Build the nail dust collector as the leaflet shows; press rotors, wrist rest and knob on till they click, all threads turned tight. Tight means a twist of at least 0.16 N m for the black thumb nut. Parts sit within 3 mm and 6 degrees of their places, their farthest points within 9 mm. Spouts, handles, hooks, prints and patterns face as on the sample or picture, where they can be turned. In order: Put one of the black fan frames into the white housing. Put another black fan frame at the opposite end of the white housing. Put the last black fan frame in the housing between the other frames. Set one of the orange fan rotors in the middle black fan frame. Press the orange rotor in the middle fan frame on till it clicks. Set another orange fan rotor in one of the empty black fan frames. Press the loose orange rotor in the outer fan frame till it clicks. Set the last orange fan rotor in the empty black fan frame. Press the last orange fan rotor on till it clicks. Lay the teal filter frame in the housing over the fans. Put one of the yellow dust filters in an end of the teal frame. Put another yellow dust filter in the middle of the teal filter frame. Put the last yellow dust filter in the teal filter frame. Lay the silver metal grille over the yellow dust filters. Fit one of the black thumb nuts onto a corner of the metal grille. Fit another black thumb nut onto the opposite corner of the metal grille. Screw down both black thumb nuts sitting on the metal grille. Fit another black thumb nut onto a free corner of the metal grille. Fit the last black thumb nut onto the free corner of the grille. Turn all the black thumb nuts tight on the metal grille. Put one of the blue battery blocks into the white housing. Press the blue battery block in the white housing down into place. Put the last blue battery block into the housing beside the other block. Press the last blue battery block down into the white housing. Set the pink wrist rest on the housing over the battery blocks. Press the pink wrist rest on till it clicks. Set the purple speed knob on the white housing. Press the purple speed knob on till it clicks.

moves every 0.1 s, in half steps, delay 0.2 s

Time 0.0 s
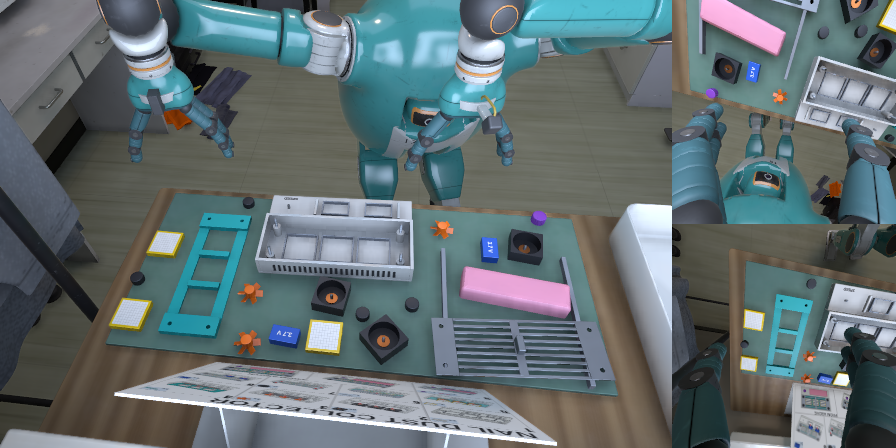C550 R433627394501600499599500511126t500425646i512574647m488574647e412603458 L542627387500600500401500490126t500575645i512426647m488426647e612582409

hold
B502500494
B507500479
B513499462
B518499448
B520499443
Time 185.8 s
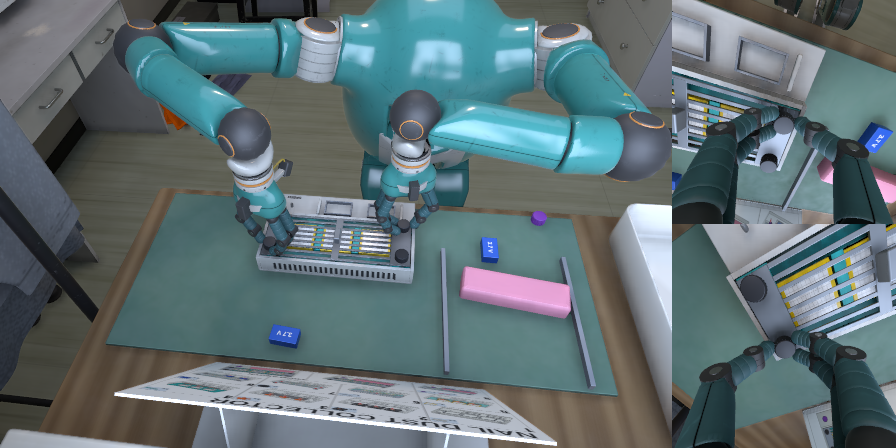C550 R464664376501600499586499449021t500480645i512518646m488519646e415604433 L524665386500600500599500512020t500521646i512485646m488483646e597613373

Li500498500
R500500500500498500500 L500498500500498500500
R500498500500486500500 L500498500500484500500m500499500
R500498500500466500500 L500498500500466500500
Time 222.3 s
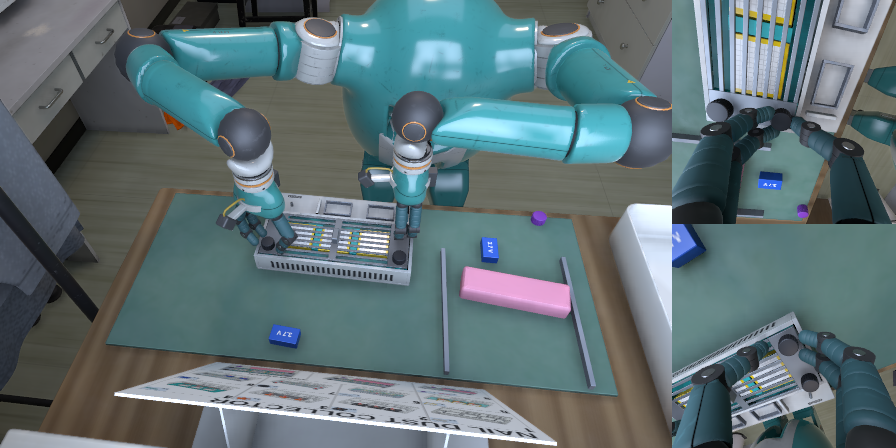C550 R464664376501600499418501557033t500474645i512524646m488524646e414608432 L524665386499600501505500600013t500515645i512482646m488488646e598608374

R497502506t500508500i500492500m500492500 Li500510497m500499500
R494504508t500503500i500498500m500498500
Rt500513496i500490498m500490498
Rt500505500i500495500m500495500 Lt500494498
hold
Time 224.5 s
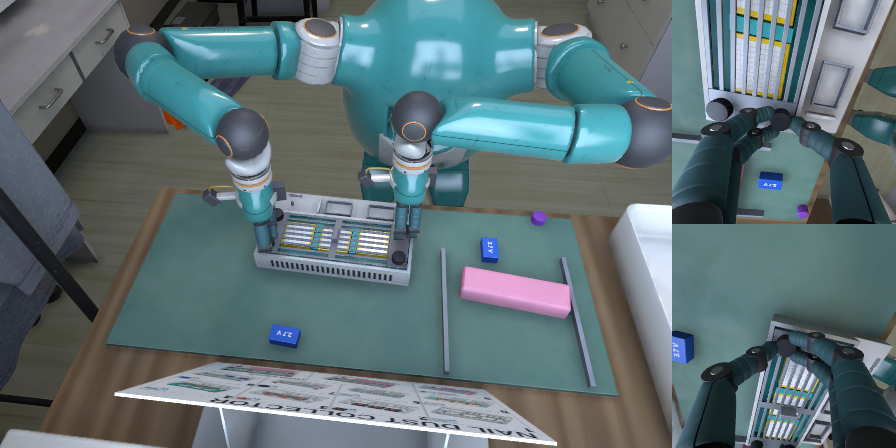C550 R463665377501600499493501600011t500485644i512513645m488514645e413607434 L524665386499600500505500600013t500515645i512482646m488488646e598608374

R501500499500534500500
R500500500500568500500
R501500499499580499500e501494501
R504498499499576499500i500484493m500476489
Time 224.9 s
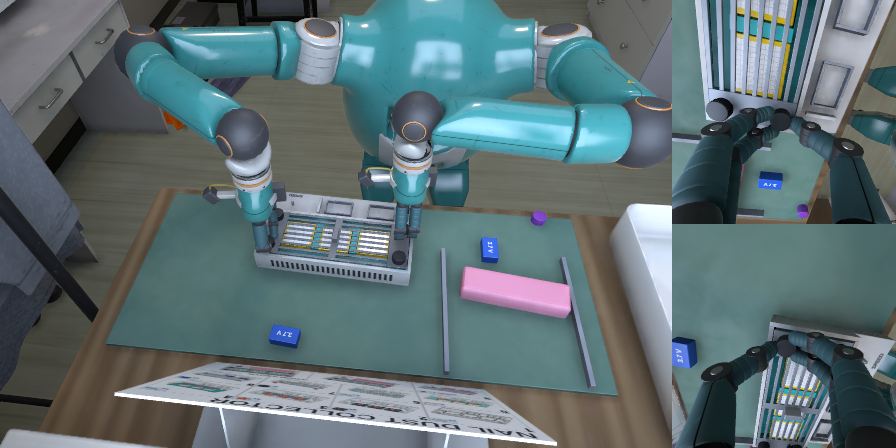C550 R462665377500600499510501600011t500486644i512511645m488515646e413607434 L524665386500600500505500600013t500515645i512482646m488488646e599608374

R504498499500550500500
hold
hold
R503498497499502499500t500524487i500486493
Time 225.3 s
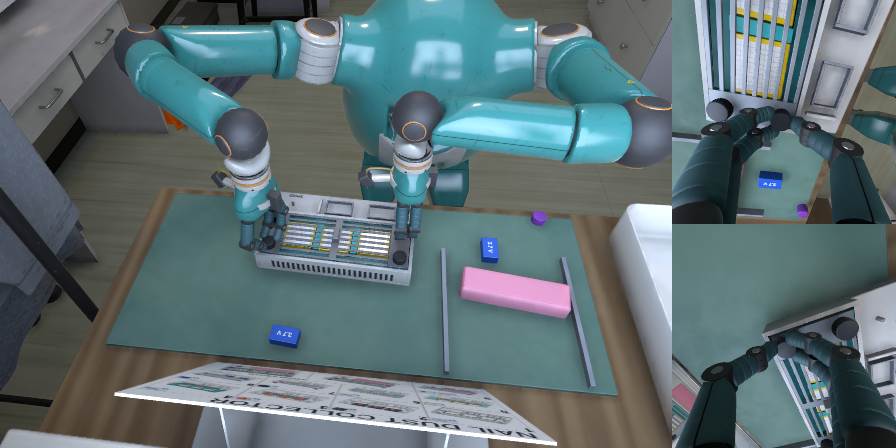C550 R462665377500600499550500587010t500485644i512510645m488516646e414607434 L525665386500600500505500600013t500515645i512482646m488488646e599608374

Rt500519491i500490495m500481492 Lt500496499i500508498
Rt500507498i500496499m500493498 Lt500499499i500503499
Rt500499500i500501500m500501500 Lt500501500i500499500m500499500
Rt500498500i500502500m500502500 Lt500502500i500498500m500498500
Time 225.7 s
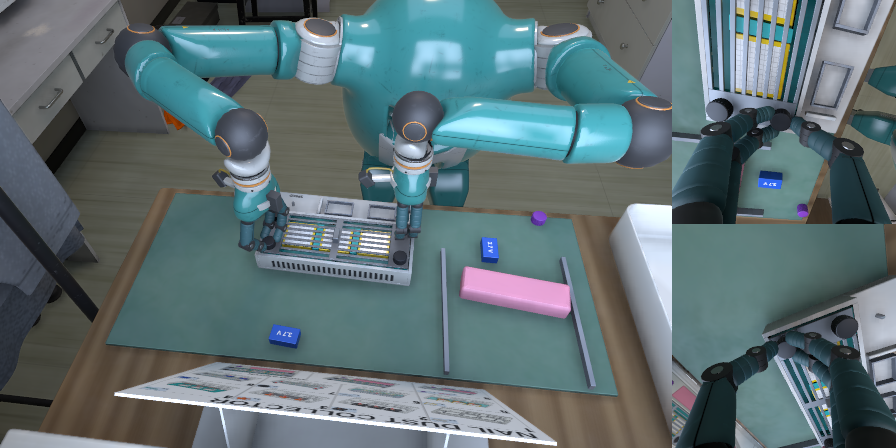C550 R462665377501600499550500586011t500485644i512510645m488516646e414607434 L525665386500600500505500600013t500515646i512482646m488487646e599608374

Rt500497500i500504500m500503500 Lt500503500i500497500m500496500
Rt500497500i500505500m500503500 Lt500504500i500496500m500495500
R503500500t500492500i500513501m500506500 Lt500509500i500491500m500487500
Rt500494501i500516502 Li500490500m500487500
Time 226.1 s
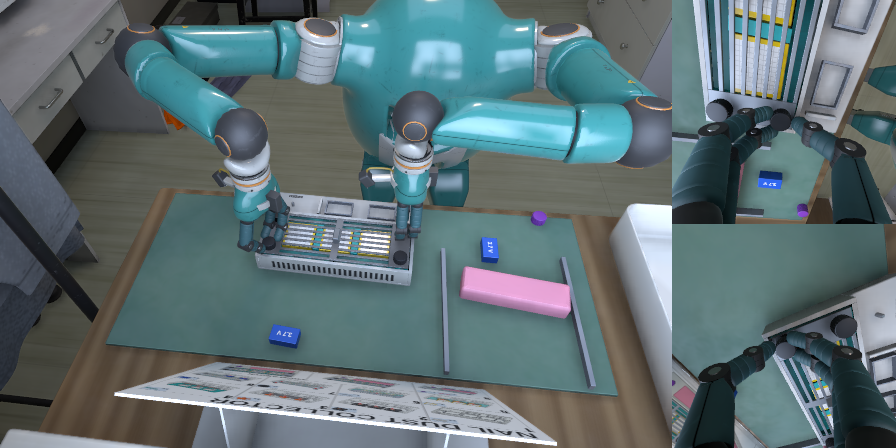C550 R462665377501600499551501586017t500481644i512512645m488520646e414607434 L525665386500600500505500600019t500518646i512479646m488485646e599608374

Lt500505500i500491500m500488500
Rt500498501i500504501 Li500497500m500497500
R500500500500498500500 L500500500500498500500i500501500m500501500
R500498500500484500500i500498500 L500498500500484500500m500503500e500488503
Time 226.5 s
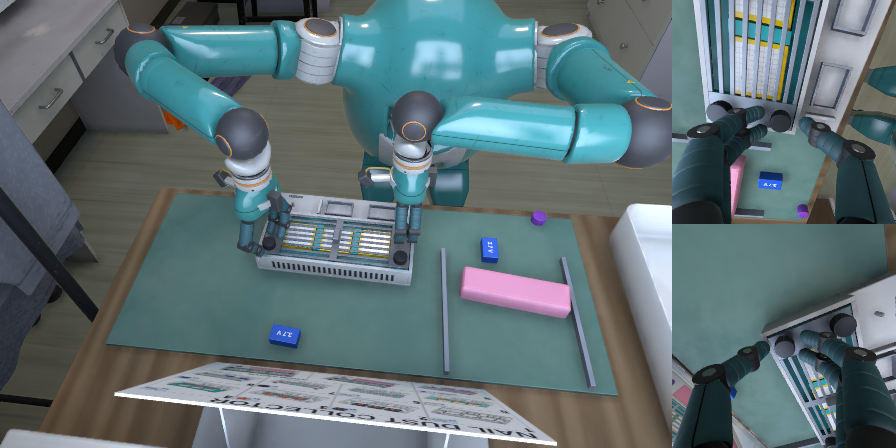C550 R463665377501600499551501586033t500475645i512526646m488524646e414607434 L524665386499600500505500600037t500525646i512470646m488472646e598608374

R500494500500472500500 L500494500500474500500
R500496500500480500500 L500496500500480500500i500502500
L500500500i500504500
hold
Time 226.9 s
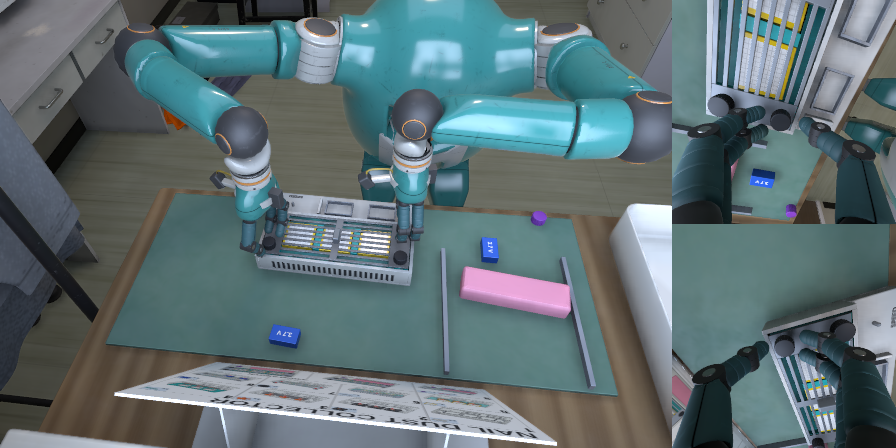C550 R463664377501600499539501592033t500475646i512525647m488525646e414607434 L524664386499600500492500600035t500526646i512472646m488475646e598606375

hold
R501502499t500504500i500496500m500496500 L500502497499500499500t500495500i500503501m500503501
R501504499t500512500i500488500m500489500 L500504494t500488500i500511501m500511501
R501504499i500488500m500489500 Li500512500m500512500
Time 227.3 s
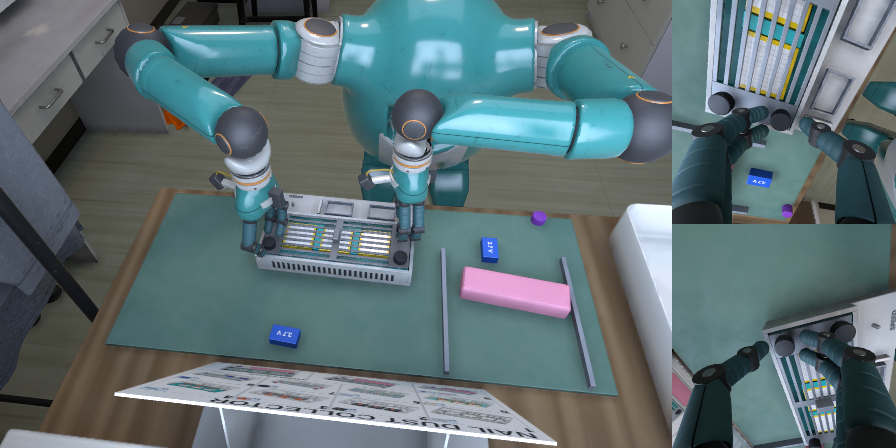C550 R463664377501600499538501592032t500475646i512524647m488524646e414607434 L524665386500600500491500600032t500525646i512476647m488476646e598606375

Rt500504498i500497499m500497499 L500502497t500495499i500505499m500504499
Rt500512494i500492496m500492496 Lt500487494i500508496m500508496
R501500501501504501500t500523488i500484492m500484493 L499500499500504500500t500478488i500514493m500513493
R501500501501524501500t500529484i500479490m500479491 L499500499500524500500t500473485i500518492m500518492
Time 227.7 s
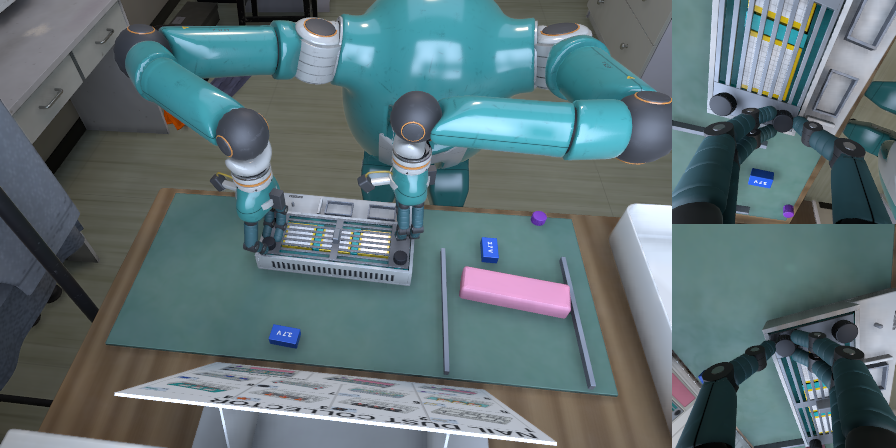C550 R463665377501600499539501592015t500483645i512515646m488516645e414607434 L524665386500600500491500600015t500517646i512484646m488485646e598606375

R501500501500546500500i500482492 L500498497499546501500t500473485i500518492m500518492
R501498501499556499500 L500496497499556501500t500472485i500520492m500519492
R503498500500558500500m500479491 L500496497500558500500t500472485i500520491m500518492
R503498500500558500500i500482492 L497496500500558500500i500522490m500517492
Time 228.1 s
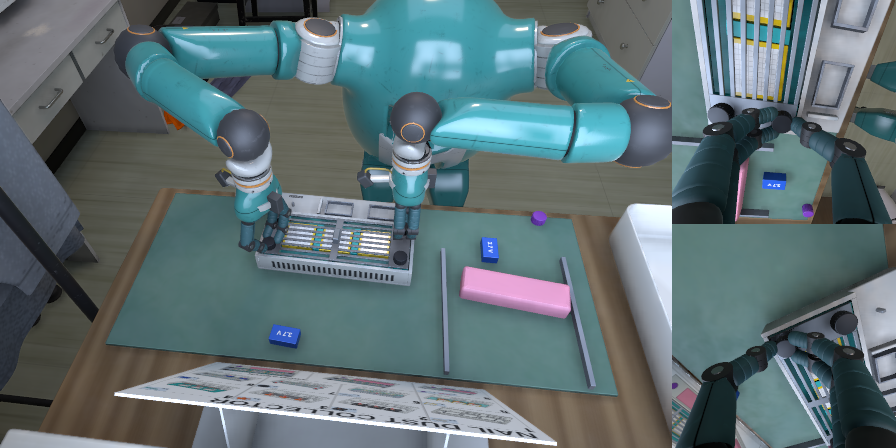C550 R463665377500600499563501578012t500485644i512513645m488515645e414607434 L524665385500600500519500598011t500515644i512485645m488488645e598608374

R504498499499554499500t500527485i500483493e503492500 L496498501500556500500i500523490
R506498497499534499500 L494498503501538501500i500525489
R504498496499514499500i500487494m500477490 Li500526489m500513494
hold
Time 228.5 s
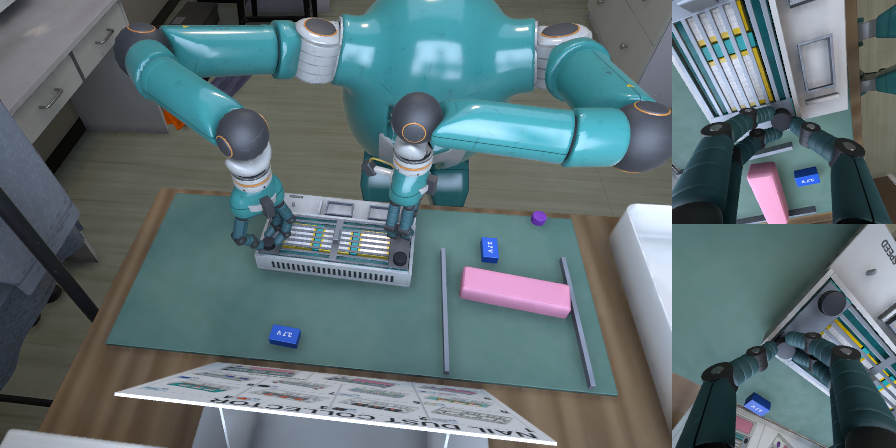C550 R462665378500600499585500552010t500485644i512509644m488516646e414606434 L525665385501600500551500586009t500514644i512483646m488492644e598610374

hold
R506500497t500521490i500491496m500482493 Lt500479490i500520492m500508496
Rt500508497i500497499m500494498 L493500504t500493497i500507498m500503499
R506502497t500499500i500501500m500501500 Lt500501500i500499500m500499500
Rt500498500i500503500m500502500 Lt500502500i500498500m500498500
Rt500498499i500504500m500503500 Lt500502500i500497500m500497500
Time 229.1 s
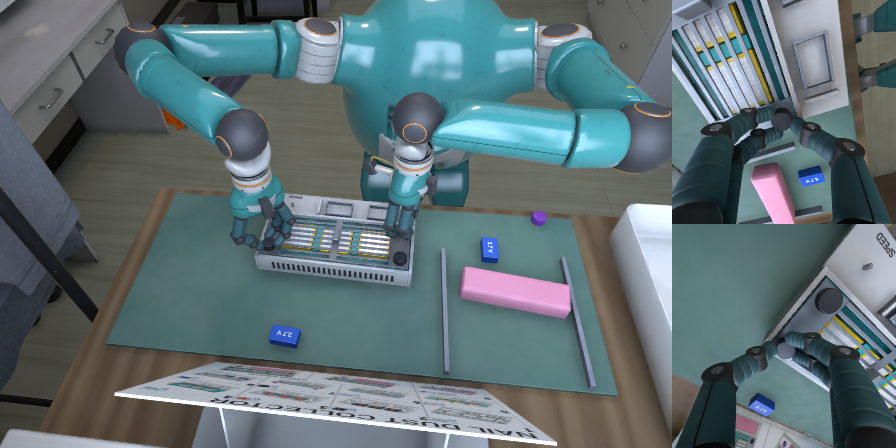C550 R462665377501600499586500551012t500484645i512509644m488516646e414606434 L525665385500600500552500585011t500515644i512482646m488492644e598610374

R503500497t500497499i500506500m500504500 Lt500503499i500496500m500496499
R503498497t500493500i500515502m500506500 L494498503t500508500i500492501m500486501
R501494499t500492501i500517503m500505501 L494494503i500491501m500483502
R500488500500496500500t500495501i500512502 L496488501500496500500t500505501m500482502
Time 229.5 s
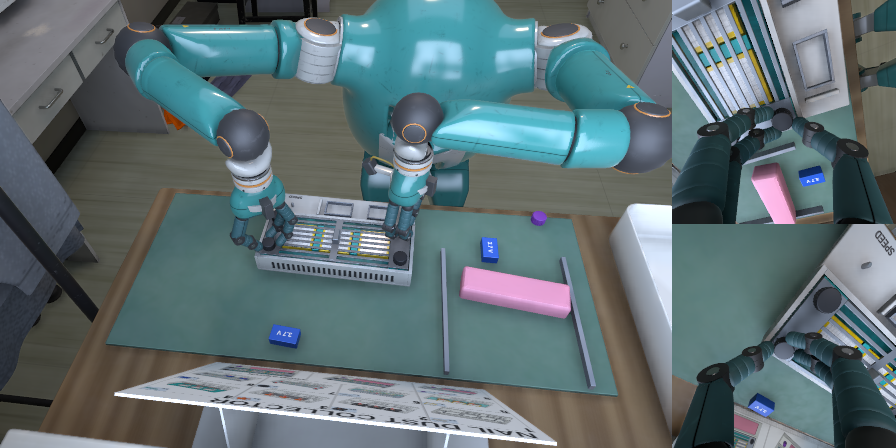C550 R463665377501600499586500551020t500480644i512513644m488520646e414606434 L525665385500600500553500585017t500518644i512480645m488489644e598610374

R500482503500488500500t500499501i500504501 L497482497500486500500t500502501i500500501m500494501
R502478509499474501500i500499500m500501500 L499478490500468500500t500501501i500502500m500500501e501480504
R504478516499458501500 L498476483500452500500e500476506
R503480524500446500500 L495480477500440500500e500478506
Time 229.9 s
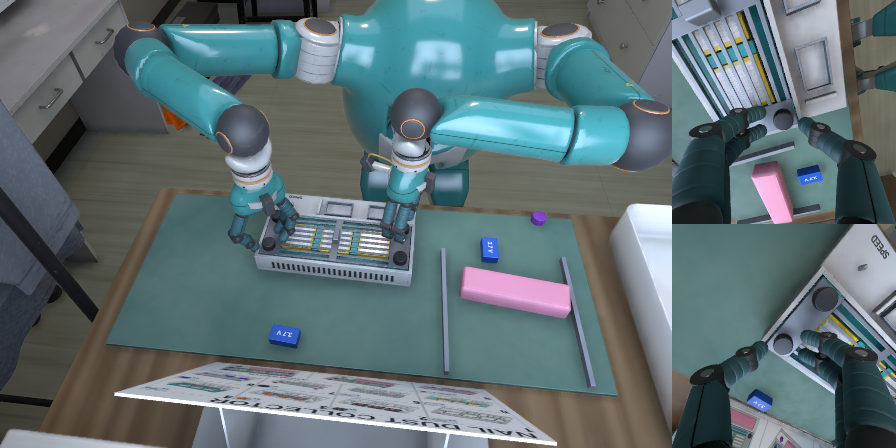C550 R463662378501600499583500557034t500474645i512526646m488524647e414605434 L524662385500600500546500589035t500525645i512473647m488473646e598607374

R503482530503442500500 L496484471500436500500i500501500
R504486531501440501500 L496486469499434501500
R506492533500438500500 L496490466497434500500
R507496534500440500500 L496496466500434500500
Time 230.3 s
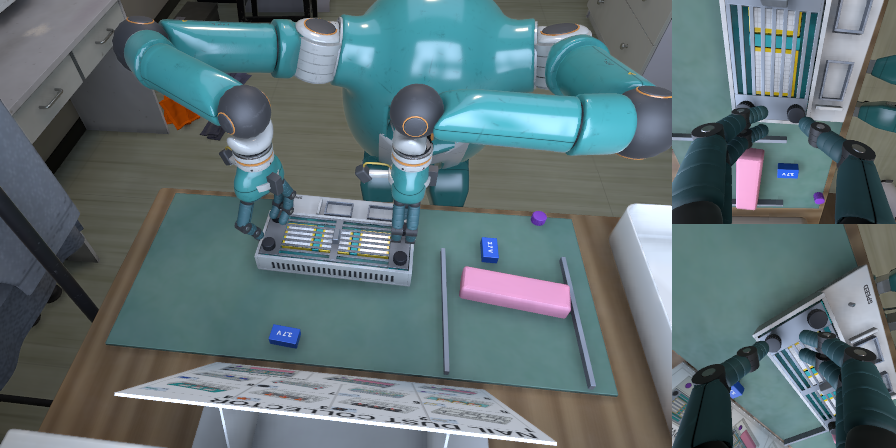C550 R464658383500600499553501585033t500474645i512525646m488524647e413604438 L523658379500600500502500600033t500525646i512475647m488475647e598603375

R505498536500442500500 L494498467500436500500
R504500531501448499500 L494500470500444500500
R503506524501458499500 L495504474500454500500
R502512514500476500500 L496512484500470500500
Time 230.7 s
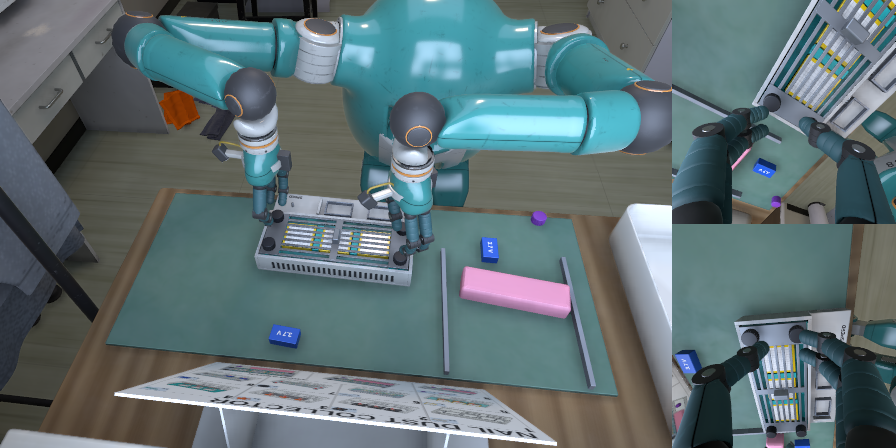C550 R465657391500600498511502599033t500475645i512525646m488524647e411604443 L522657372500600500454500589033t500525646i512475647m488475647e596603376

R501516507500490500500 L499518493500486500500
R500512503 L500514497
hold
R501500499500500500500
